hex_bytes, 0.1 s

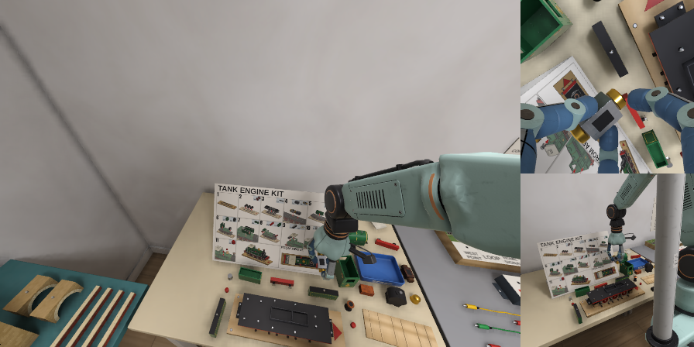R 185 555 269, -1 100 -6, -93 -3 -38, 30, tips 0 -18 145, 25 14 147, -19 12 150. Base. Camera 716, 0 63 78, 100 0 0

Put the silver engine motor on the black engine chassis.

80B8B482C853862652E4D800800800800800800800800800800800800
